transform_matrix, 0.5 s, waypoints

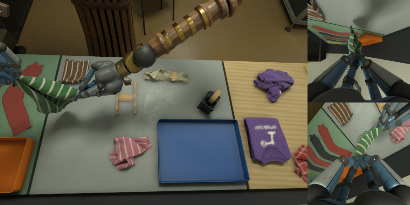R 636 -122 364, 1 0 -100, 99 15 1, 0, tips 0 -9 179, 11 -1 178, 2 10 177, -8 2 179. L 618 35 211, 29 -83 -48, 52 55 -65, 0, tips 0 8 183, 11 -2 183, 1 -10 184, -12 1 183. Base. Camera 890 266 800, -37 7 -93, 1 100 7
right matrix: -0.147 0.989 0.007 0.636 0.989 0.147 0.005 -0.122 0.004 0.008 -1.000 0.364; gripper: 0.000; thumb: 0.000 -0.009 0.179; index: 0.011 -0.001 0.178; middle: 0.002 0.010 0.177; ring: -0.008 0.002 0.179
left matrix: -0.805 0.518 0.288 0.618 0.060 0.555 -0.830 0.035 -0.590 -0.651 -0.478 0.211; gripper: 0.000; thumb: 0.000 0.008 0.183; index: 0.011 -0.002 0.183; middle: 0.001 -0.010 0.184; ring: -0.012 0.001 0.183
base: 0.000 0.000 0.000

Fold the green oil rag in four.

right matrix: -0.185 0.982 0.021 0.656 0.983 0.185 0.004 -0.133 0.000 0.022 -1.000 0.351; thumb: 0.000 0.015 0.162; index: -0.022 0.000 0.153; middle: 0.000 -0.021 0.154; ring: 0.026 0.000 0.152
left matrix: -0.786 0.610 0.100 0.638 0.306 0.526 -0.794 0.054 -0.536 -0.593 -0.600 0.239; thumb: 0.000 -0.026 0.162; index: -0.032 0.000 0.150; middle: 0.000 0.036 0.151; ring: 0.031 0.000 0.151
